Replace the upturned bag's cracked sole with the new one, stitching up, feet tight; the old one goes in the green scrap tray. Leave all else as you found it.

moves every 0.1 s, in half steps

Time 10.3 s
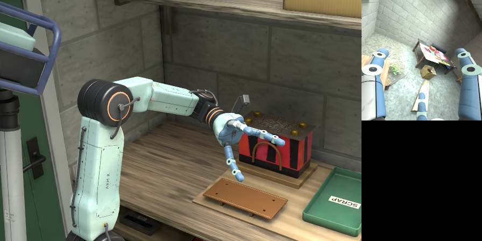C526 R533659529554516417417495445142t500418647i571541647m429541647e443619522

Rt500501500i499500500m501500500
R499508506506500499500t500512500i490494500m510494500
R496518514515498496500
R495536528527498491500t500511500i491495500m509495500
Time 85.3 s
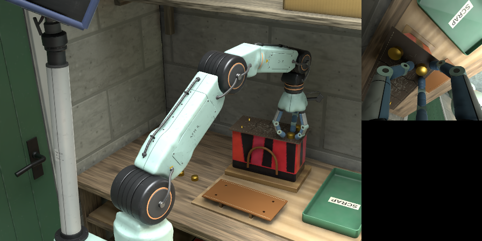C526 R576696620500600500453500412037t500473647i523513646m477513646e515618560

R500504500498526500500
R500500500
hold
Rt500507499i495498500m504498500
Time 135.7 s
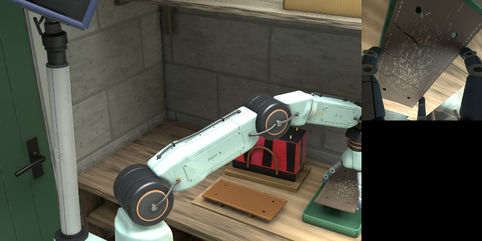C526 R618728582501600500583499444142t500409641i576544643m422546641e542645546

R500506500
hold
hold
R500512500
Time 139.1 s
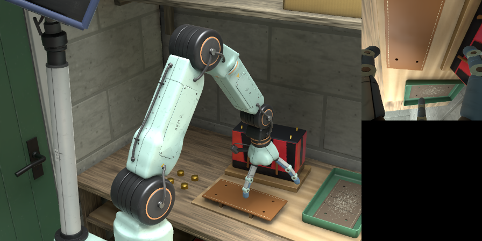C526 R549720590515598512574481565142t500406639i581547640m419547640e497595543

R433508552488462513500
R456506535493474509500
R478502517497486506500
R493500507
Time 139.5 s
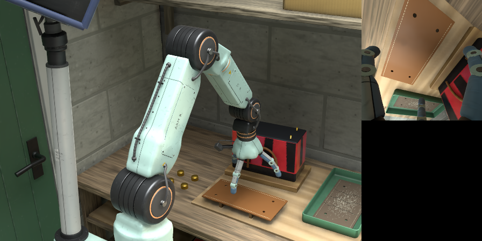C526 R538721599507599508559490580142t500406639i581547640m419547640e495596547

hold
hold
R500518498498500502500t500497498i503502498m497502498
R500536496496500503500t500495496i505503496m495503496
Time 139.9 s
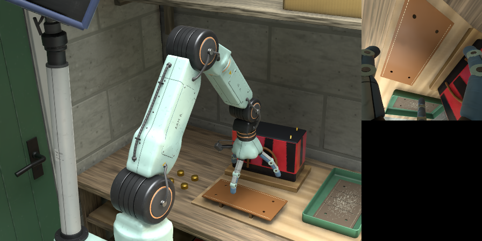C526 R538723599506600507559491580142t500406639i582547639m419547639e496597548

R500552496496500503500i504503496
R500562496495500505500
R498560496496500503500
R500548498498500502500
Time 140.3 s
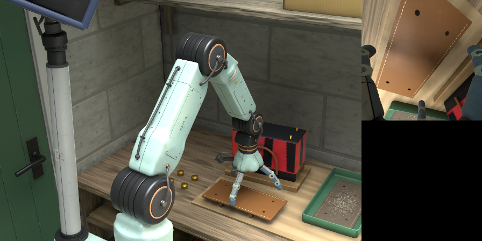C526 R538735598503600503559496581142t500401635i585549636m414549636e502604555

R500536500
R500528500
R500516500
hold
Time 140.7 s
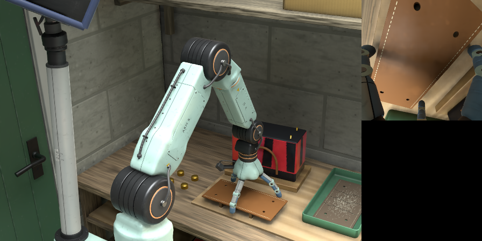C526 R538741598502600503559496581142t500401635i586550636m414549636e504607557

hold
Rt500505504i495497504m507496505
Rt500511508i489494508m512493509
Rt500511508i489494508m512493509
Rt500504503i496497503m501500500
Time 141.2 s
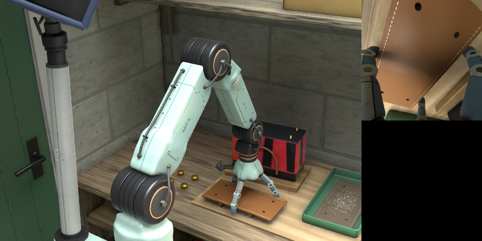C526 R538741598502600503559496581142t500408641i578546641m421546642e504607557

Rt500500499m503498501
hold
Rt500504502i496497502m507495504
hold
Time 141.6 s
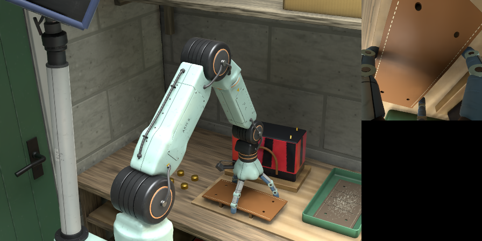C526 R538741598502600503559496581142t500407640i578545641m422546641e504607557

hold
Rm504497503
hold
R500498500
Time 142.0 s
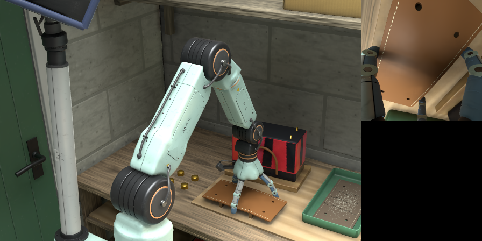C526 R538741598502600503559496581142t500408641i577545642m423545642e504607557

R500486500
R500470500
R498444500502500498500
R498422500504498497500
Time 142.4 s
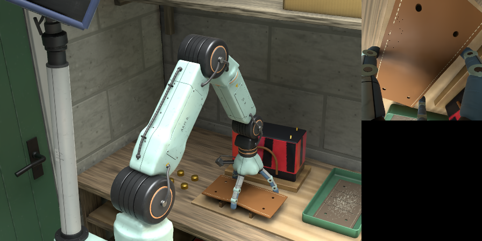C526 R538734598503600504559495581142t500408641i576544642m424545643e501603554

R498406498505496495500m503496502
R500396500507496493500
R500394500507496495500
R502392502507496495500
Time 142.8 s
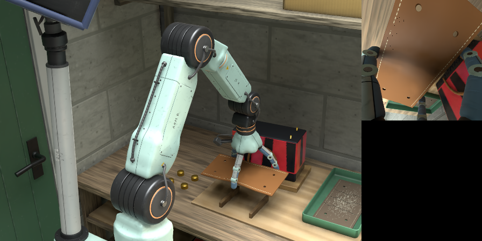C526 R538713598507599509556488582142t500408641i576544642m424545643e492592542

R512400518502496496500
R522408537500494498500
R532428556496492502500
R535450563493494505500
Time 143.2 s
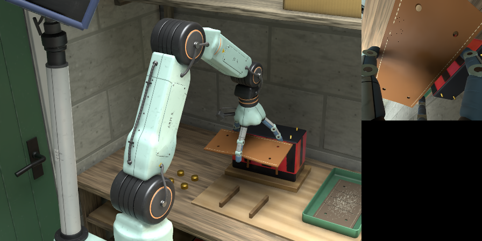C526 R542693605509599510552487584142t500408641i576544642m424545643e488590539

R530470554493496505500i499498501m502496501
R522482537496496503500
R510490517
hold
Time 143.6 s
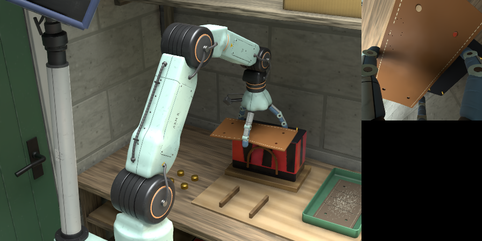C526 R546688613505600506550492586142t500408641i576544642m423545642e493594545

hold
hold
R508502513
R519504530500500502500
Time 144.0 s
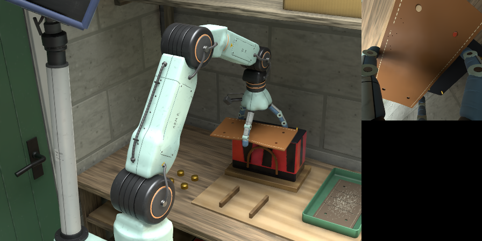C526 R547688614506600507550491586142t500408641i576544642m423545642e493595546

R532508552498500504500
R542510570496500503500
R547512580494500503500
R549512580496500503500
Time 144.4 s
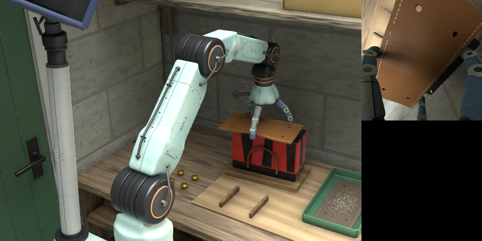C526 R555690628503600503551496586142t500408641i576544642m423545642e502607559

R547512578496500503500
R544512574498500504500
R530522552
R515532526500500500500
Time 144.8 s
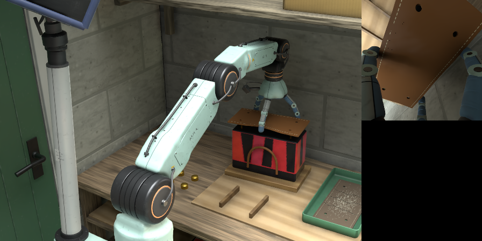C526 R563693641499600500551500586142t500408641i576544642m423545642e512630572

R505530507
R502526502
R500520500i500497501
R500518500
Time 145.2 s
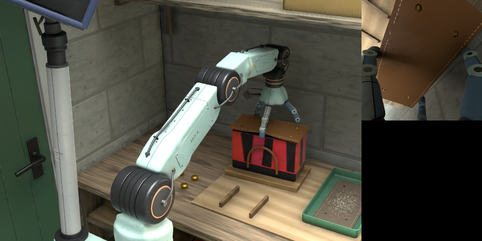C526 R564700643500600500551500586142t500408641i576544642m423545642e512633574

R500510500
hold
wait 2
Rt500502501i500499500m501498501
Rt500501500i500499500m500499500
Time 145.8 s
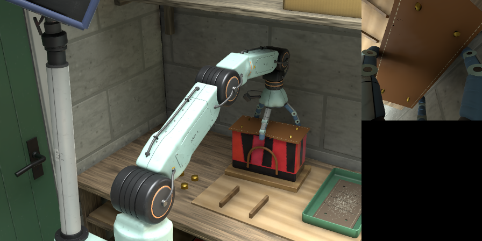C526 R564701643500600500551500586142t500408641i577544643m423545642e512632573

Rt500498499i502501499m498501499
Rt500496497i504502497m496502497
Rt500492494i508505493m492504493
Ri508505494m491504493
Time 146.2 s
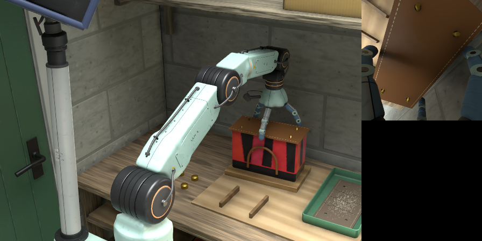C526 R564701643500600500551500586142t500402636i581546639m418548638e512632573

Rt500497497m494503496
Ri503502498
Rt500501501
hold
R500494500
R500486500
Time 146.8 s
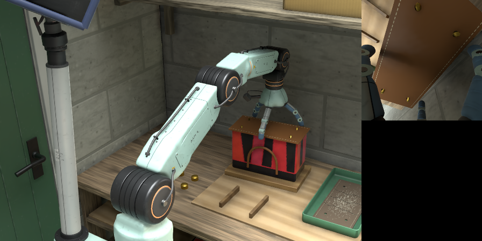C526 R564701643500600500551500586142t500401635i586549636m414550635e512632573

R500476500
R500466500
R500460500
R500466500
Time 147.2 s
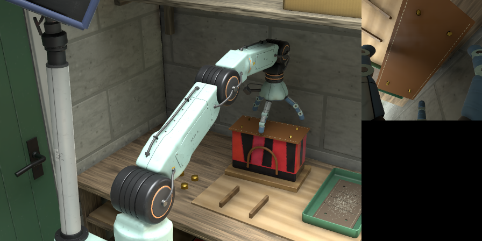C526 R564695643500600500551500586142t500401635i586549636m414550636e512632573

R500480500
R500492500
hold
hold
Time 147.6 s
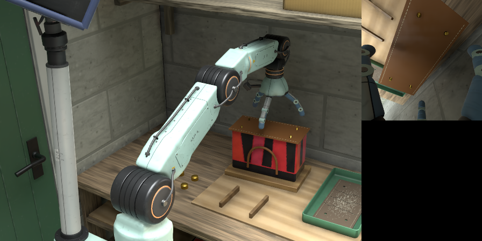C526 R564691643500600500551500586142t500401635i586549636m414550635e512632573

hold
R484500498502498498500t500512508i490495508m511494508
R466498494504496498500t500513509i489494509m512493509
R437492486508496497500t500513508i489494508m512493508
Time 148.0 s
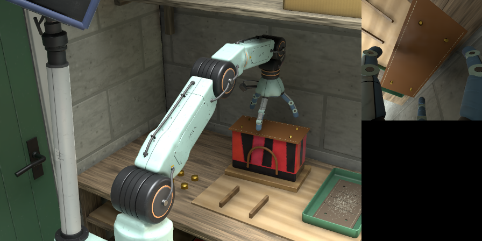C526 R559691642501600502549498587142t500411643i578545642m422545642e509626571

R416492482513496495500t500510505i488493506m510494506
R398490478517494494500t500509503i488493504m510494504
R388492474517492494500i490494502
R382492474515492494500t500505501i488493501m512493501
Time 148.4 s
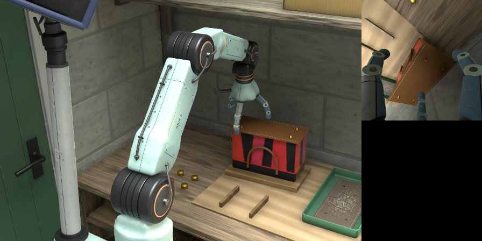C526 R537689638505599515544484588138t500421647i565538647m433539647e494603559

R382494474515492494500t500504500i490494500m510494500
R382496476515492494500t500506500i490494500m509495500
R386502476515492494500t500510500i490495500m509495500
R393524481511490495500t500510500i490494500m510494500
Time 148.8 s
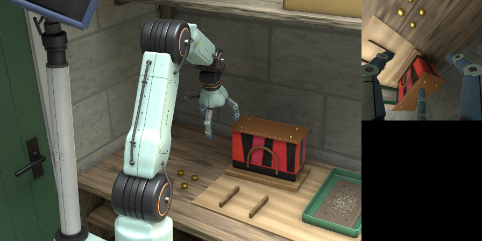C526 R512689633510596527538471588114t500430647i553531647m445532647e480590545

R405552489502490498500t500509500i490494500m510494500
R432582500494490501500t500508500i490494500m509495500
R457602509488490503500t500508500i490494500m510494500
R474614513485492504500t500509500i490494500m510494500
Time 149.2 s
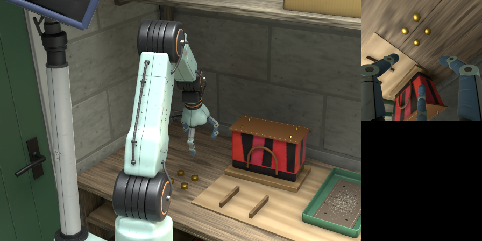C526 R499707634508597523531476592089t500441647i541524647m457525647e477592550

R482614514483492506500t500509500i490494500m510494500
R486604512485492506500t500510500i489494500m510494500
R489592511487494505500t500510500i489494500m511494500
R491568509492496503500t500510500i489494500m511494500
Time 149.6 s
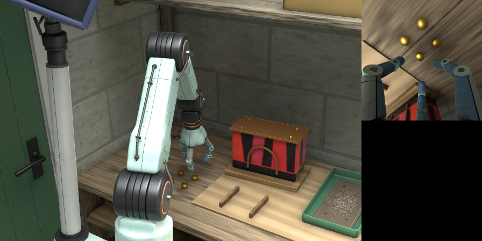C526 R496727636504599513528487595066t500451647i531518647m467519647e480604567

R493546505494496501500t500512500i495497500m510494500
R496522502t500512500i496497500m505497500
Rt500513500m504498500
Rt500504499i497499499m503499499
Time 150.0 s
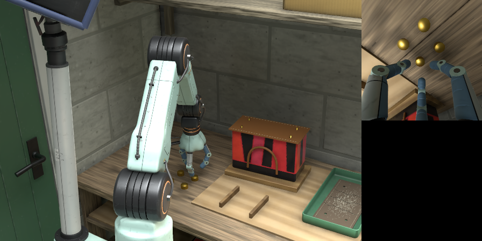C526 R495733636503599510526489596043t500467647i524514647m476514647e480608571

Rt500504499i494497498m507496498
R500502500t500505500i499500500m500499500
R502514502494500503500t500505499i496498499m503498499
R502526502487500505500t500505499i497498499m503498499
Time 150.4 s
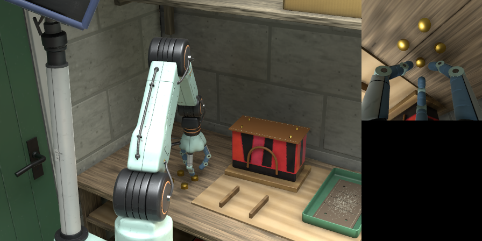C526 R495735636502600507526493596035t500472646i521512646m479512646e481610572

R502534502485500504500t500502500i502501500m498501500
R502538500488500503500m497502501
R502534498i504502501
R500524498
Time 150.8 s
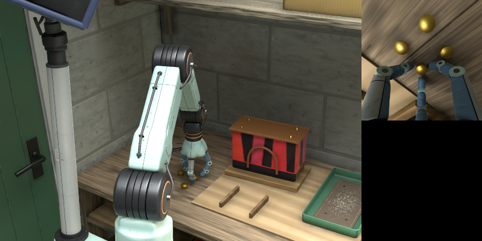C526 R495743636500600500526500596037t500473646i523513646m477513647e482616578

R500512500
hold
hold
Rt500506500i496498500m505498500
Rt500503500i499499500m502499500
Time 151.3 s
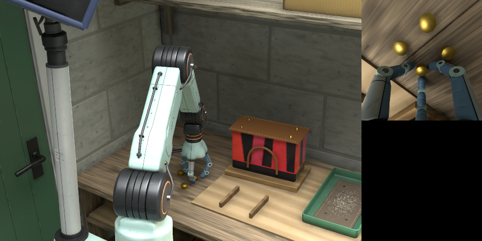C526 R495743636500600500526500596034t500476647i522513646m478512646e482617578

Rt500506498i493496497m507496497
Rt500509497i487493495m513493495
R500502500t500510496i486492494m514492494
Rt500506498i492495497m508495497
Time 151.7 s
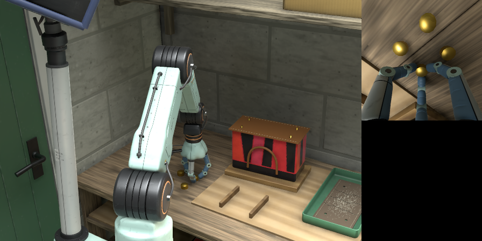C526 R495744636500600500526500596022t500480645i517509644m484509644e482617578

Rt500506498
Ri492495497
Rm508496496
R500500500t500507497i491495496
R500496500
R500484500502494500500m509496496
R500466500504482498500i491494495
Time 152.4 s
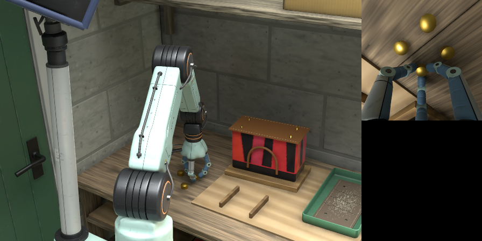C526 R495742636500600501525499597022t500480645i517510645m484509645e482616577

R508442501509462495500
R516420500513440492500
R526406501514420488500
R536400502512404483500
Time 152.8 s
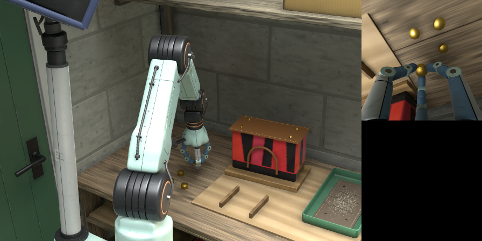C526 R499726637504599510483491598022t500480645i517509645m484509645e481606568

R540398505511398479500
R540398505509396477500
R540400503507396473500
R542402505506398468500
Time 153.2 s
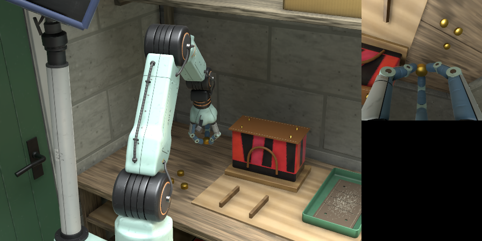C526 R507704638508597522418494557022t500480645i517509645m484509645e480595555

R546406505502398468500
R553418508494398469500
R567444510483400476500
R581468514474402483500
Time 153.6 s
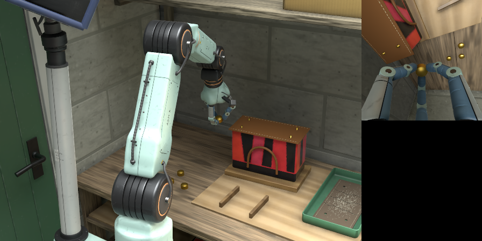C526 R519687639510596525402514485022t500480645i517509645m484509645e482593550

R585488516469410490500
R579498516468422496500
R559504511476444501500
R537504507486464502500
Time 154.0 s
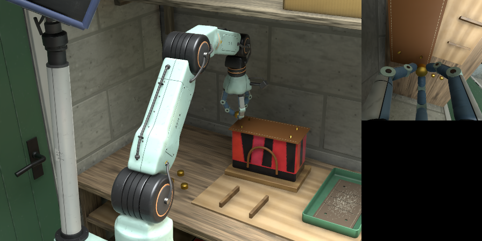C526 R535686642504600508427508432022t500480645i517509645m484509645e493605562

R518500502494480501500
hold
hold
hold
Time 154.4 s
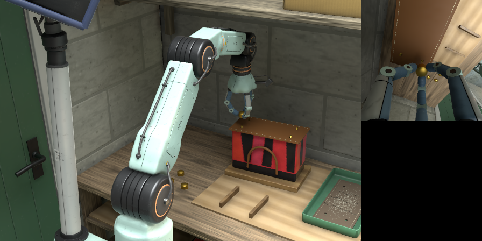C526 R538686642502600505433505426022t500480645i517509645m484509645e495608564

R500518502496498502500
R500534504492494503500
R502542504494494503500
R502536502496496502500
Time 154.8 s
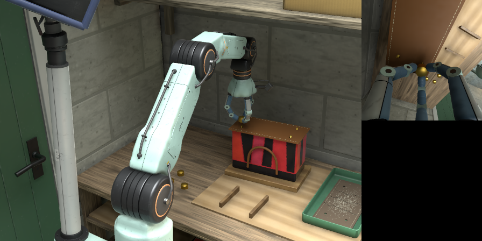C526 R538691643501600501436501423022t500480645i517509645m484509645e496611567

R500528500
R498520500
R498512500
hold
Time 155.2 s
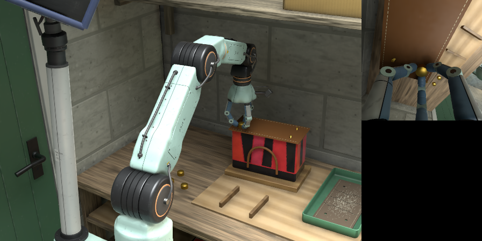C526 R537696642500600500436500423022t500480645i517509645m484509645e497613568

hold
R502502500t500507497i490494495m508494496
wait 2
R502502500500546500500
R502502500500594500500
R502502500500612500500
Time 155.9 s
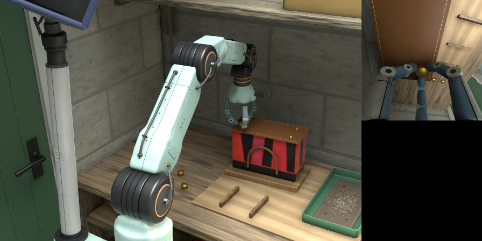C526 R538696642500600500414500448022t500480645i516509644m484509645e497613568

R502502500500614500500
R502502500498614500500
R502502500498614500500
R500502500500614500500
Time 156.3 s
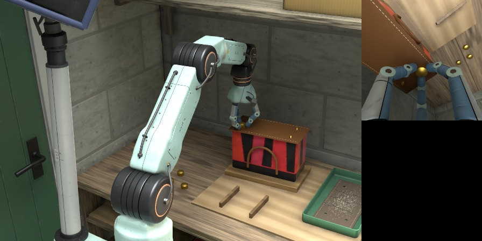C526 R538696643500600500405501530022t500480645i516509645m484509645e497613569

R500502500500612500500
R500502498500612502500
R500502498500612502500
R500502500498612500500
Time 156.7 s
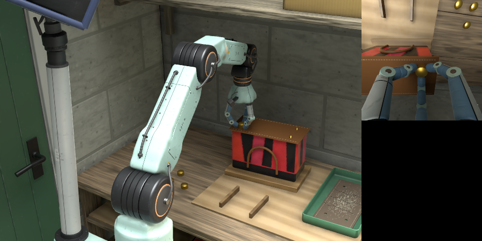C526 R538696643500600500459500591022t500480645i516509644m484509645e497613568

R500502500498612500500m510495496
R500502498500614500500
R500502498500612500500
R498502500500614500500
